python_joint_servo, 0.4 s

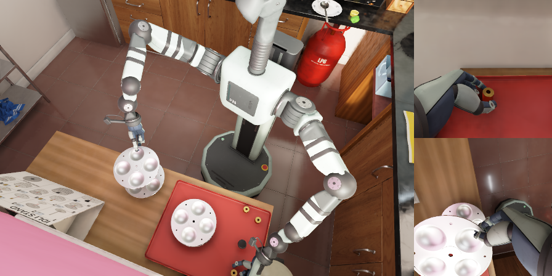R joints 138 48 39 106 46 -24 103, 529 -232 158, 58 63 -52, -38 -35 -86, 0, tips 12 34 104, 18 42 105, 5 43 104, -9 36 47. L joints 103 55 30 83 -12 11 -5, 633 354 23, 46 -61 -64, -80 -60 1, 18, tips 13 -18 104, 13 -60 105, 6 -37 62, -8 -34 55. Torso joints 675. Base. Camera 707 275 1049, -39 -30 -87, -62 78 0
right.servo_j([2.405, 0.841, 0.684, 1.851, 0.809, -0.418, 1.798])
right.gripper.move(0.000)
right.move_thumb(0.012, 0.034, 0.104)
right.move_index(0.018, 0.042, 0.105)
right.move_middle(0.005, 0.043, 0.104)
right.move_ring(-0.009, 0.036, 0.047)
left.servo_j([1.805, 0.967, 0.529, 1.454, -0.215, 0.184, -0.082])
left.gripper.move(0.018)
left.move_thumb(0.013, -0.018, 0.104)
left.move_index(0.013, -0.060, 0.105)
left.move_middle(0.006, -0.037, 0.062)
left.move_ring(-0.008, -0.034, 0.055)
torso.move(0.675)
base.move(0.000, 0.000, 0.000)

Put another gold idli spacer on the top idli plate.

right.servo_j([2.384, 0.845, 0.678, 1.854, 0.792, -0.398, 1.792])
right.move_thumb(0.016, 0.062, 0.088)
right.move_index(0.016, 0.028, 0.098)
right.move_middle(0.004, 0.029, 0.095)
left.gripper.move(0.009)
left.move_thumb(0.012, -0.024, 0.104)
left.move_index(0.013, -0.052, 0.105)
left.move_middle(0.005, -0.037, 0.063)
